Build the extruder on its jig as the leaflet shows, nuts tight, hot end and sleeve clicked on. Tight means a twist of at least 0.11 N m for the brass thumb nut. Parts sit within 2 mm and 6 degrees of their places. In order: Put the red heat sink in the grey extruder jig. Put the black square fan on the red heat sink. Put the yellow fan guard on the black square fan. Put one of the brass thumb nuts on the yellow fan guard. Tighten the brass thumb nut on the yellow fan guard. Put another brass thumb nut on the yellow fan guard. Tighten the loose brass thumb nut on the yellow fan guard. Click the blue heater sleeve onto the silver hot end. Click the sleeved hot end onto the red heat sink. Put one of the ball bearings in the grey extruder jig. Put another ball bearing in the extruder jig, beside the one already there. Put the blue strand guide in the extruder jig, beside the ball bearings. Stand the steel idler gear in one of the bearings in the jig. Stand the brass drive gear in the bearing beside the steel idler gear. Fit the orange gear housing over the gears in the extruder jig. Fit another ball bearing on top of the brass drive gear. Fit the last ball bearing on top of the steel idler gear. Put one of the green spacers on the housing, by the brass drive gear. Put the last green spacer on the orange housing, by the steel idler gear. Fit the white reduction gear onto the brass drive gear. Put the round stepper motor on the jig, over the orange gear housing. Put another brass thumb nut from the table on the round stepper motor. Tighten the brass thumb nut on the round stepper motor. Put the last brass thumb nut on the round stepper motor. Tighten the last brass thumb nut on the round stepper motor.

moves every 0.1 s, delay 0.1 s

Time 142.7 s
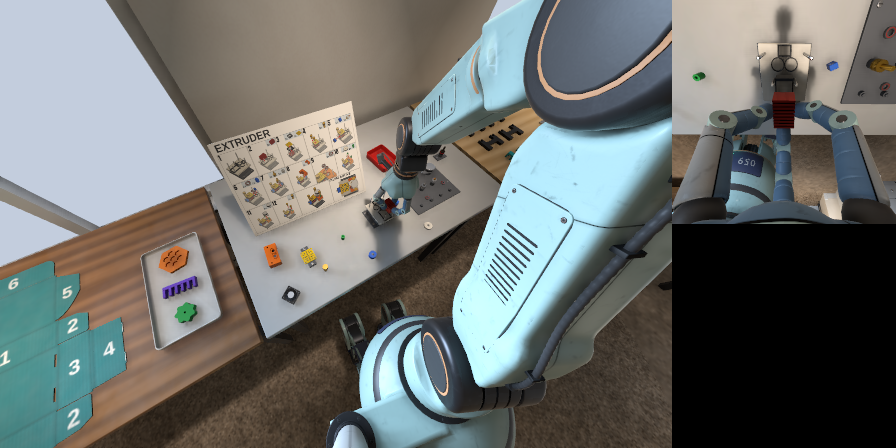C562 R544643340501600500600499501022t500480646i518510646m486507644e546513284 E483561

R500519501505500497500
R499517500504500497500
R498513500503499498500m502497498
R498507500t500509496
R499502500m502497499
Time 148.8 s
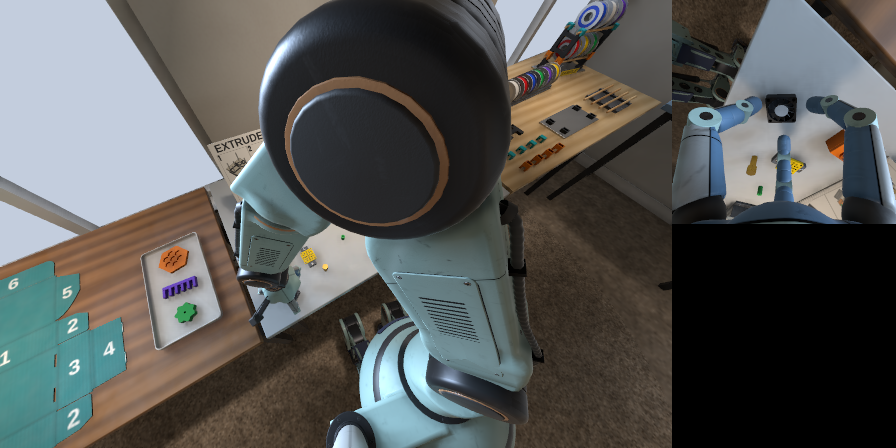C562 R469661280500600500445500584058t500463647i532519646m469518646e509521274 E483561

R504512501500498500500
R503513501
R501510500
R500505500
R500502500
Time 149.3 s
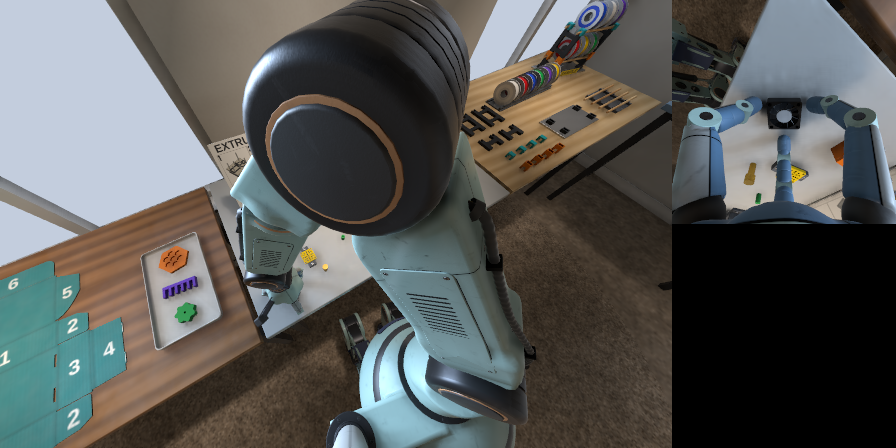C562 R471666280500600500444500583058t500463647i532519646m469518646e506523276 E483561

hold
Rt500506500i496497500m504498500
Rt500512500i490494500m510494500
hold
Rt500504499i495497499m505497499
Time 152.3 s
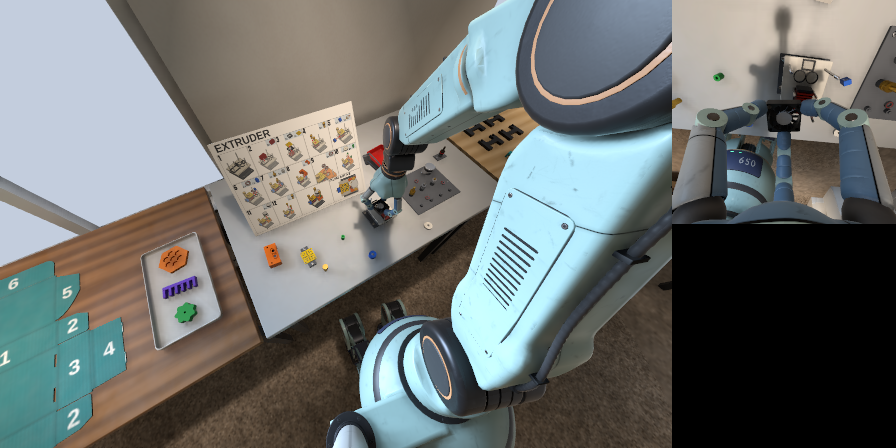C562 R539641341498600499600502504040t500470646i525515646m478513645e545513283 E483561

R512508506
hold
hold
hold
Ri490489495m506496497
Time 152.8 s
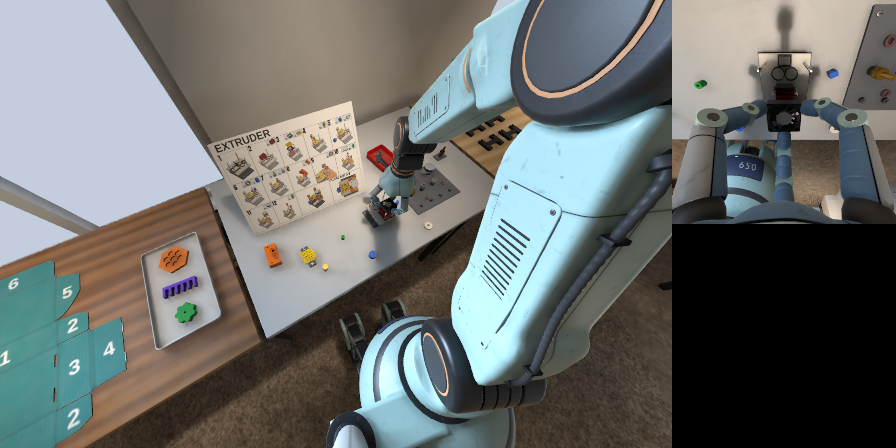C562 R543643342499600500600501500040t500470646i525515646m478513645e546514285 E483561

R500502500500501499500
R500504500501501499500
R500504500
R500504500t500510496m505496498
R500505501
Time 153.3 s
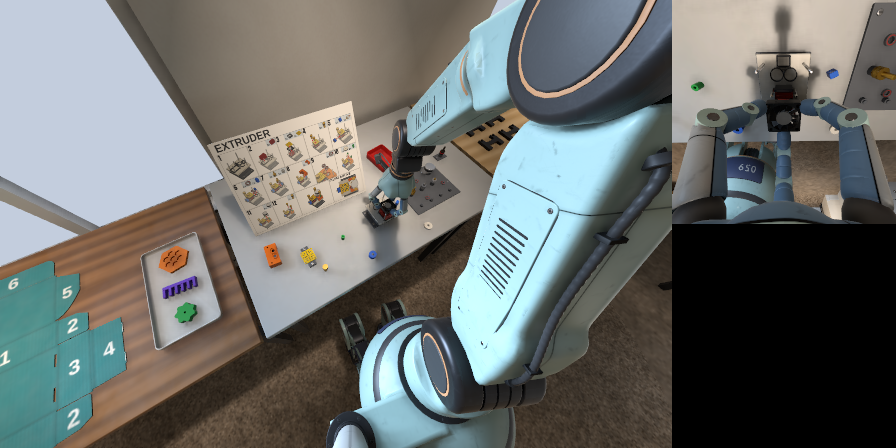C562 R543645342500600501600500499040t500470646i526514646m479512645e546515286 E483561

R500505501
R500505500
R500506500
R500506500
R500506500
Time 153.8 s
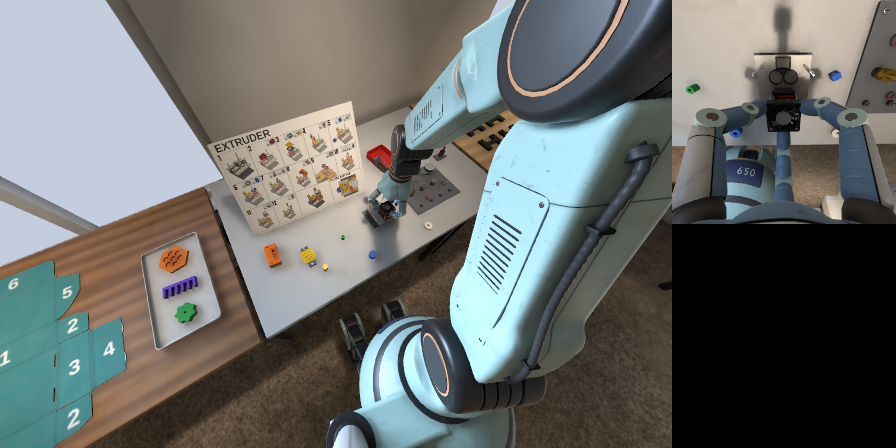C562 R543648342500600501600500499040t500470646i526514646m478512645e546516288 E483561

R500506500
R500505500m504497499
R500503500
hold
hold
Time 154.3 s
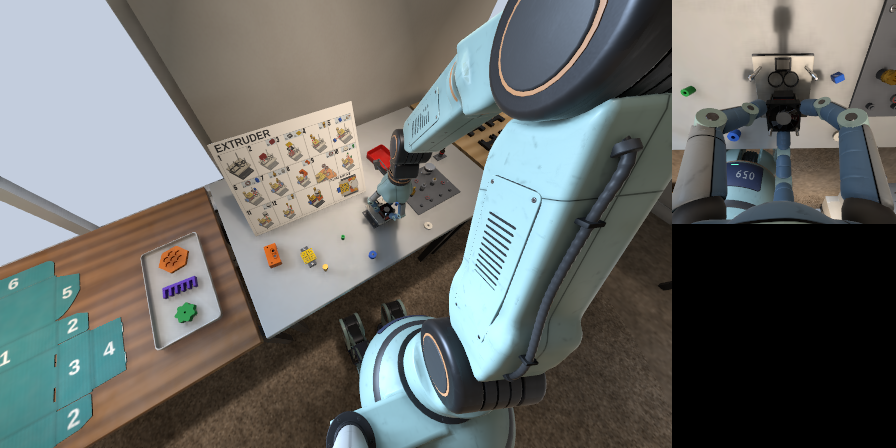C562 R543650342500600501600500499040t500470646i526514646m478512645e545517290 E483561

Rt500509497i491491496
Rt500504499i496496499m502499500
Rt500499500i501500500m499500500
Rt500497500i502501500m498501500
Ri502501500m497501500
Rm498501500
hold
Rm497502500
Ri501501500m496503500
Rm496503500
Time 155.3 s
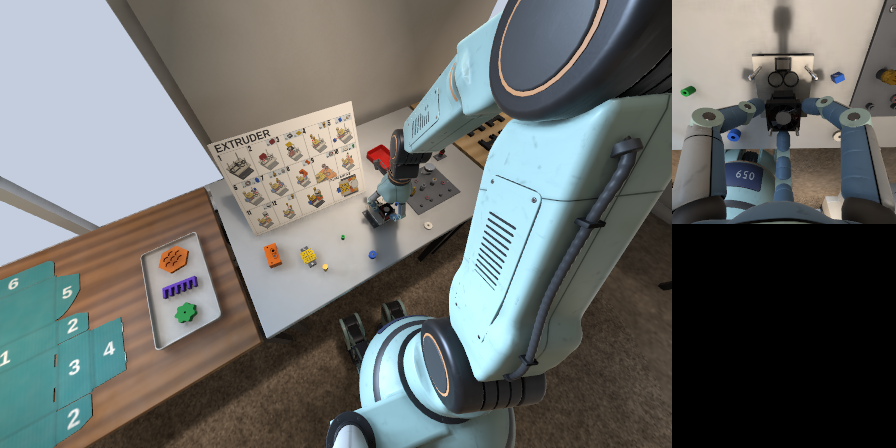C562 R543650342500600501600500499048t500467646i528515646m473515646e545517290 E483561

Rm497502501
R499499500t500498501i502502501m498502501
R496490498
R492478496500499500500i501501500
R475482487500495500500
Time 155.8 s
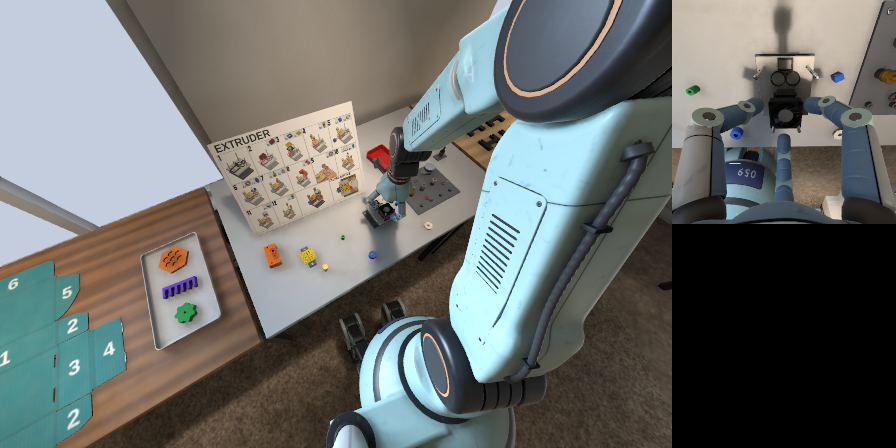C562 R542647341500600501600500499053t500465647i530517647m470517647e545516288 E483561

R456496477500490500500m499500500
R446507471499487500500
R442510469499485500500
R443510470499484501500
R443510470499484501500
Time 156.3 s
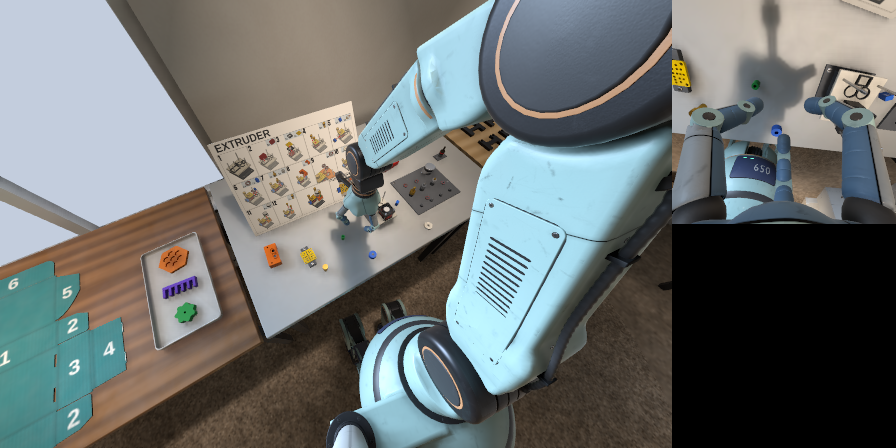C562 R513647327501600500597499523054t500465647i530517646m470517647e537514281 E483561

R443510470499484501500
R443510470499484501500
R447512471499487501500
R453514475500490501500
R468519483500493501500
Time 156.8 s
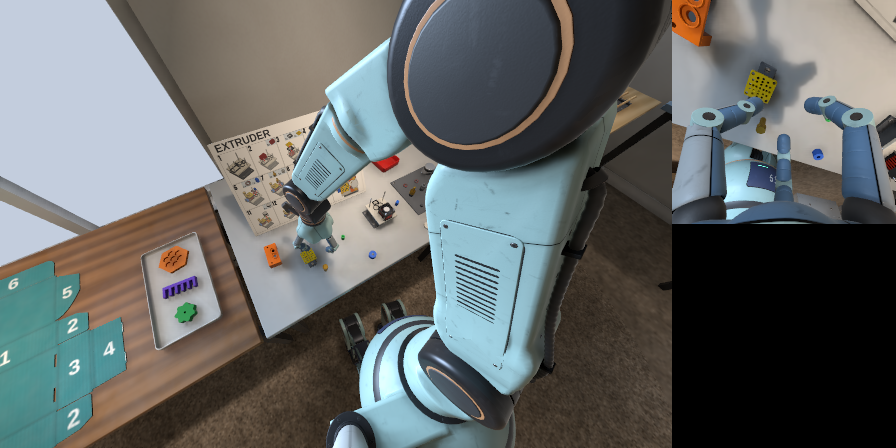C562 R485653312501600500588499547054t500465647i530517646m470517647e523518282 E483561

R484523492
R494518497
R499508500
hold
hold
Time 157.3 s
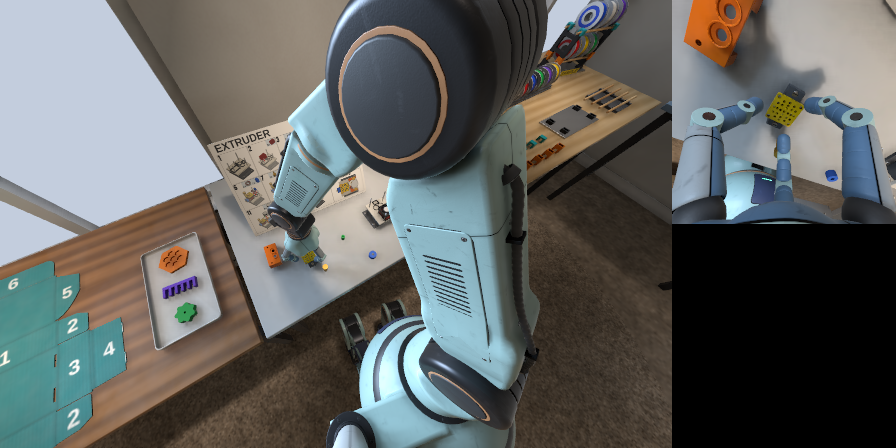C562 R481660309501600500587499550054t500465647i530517646m470517647e517522285 E483561

R500507499
R501513499500500501500t500507500i495497500m505497500
R501510499t500513500i490494500m510494500
Rt500509500i493496500m508496500
Rt500504499i495497499m506497499
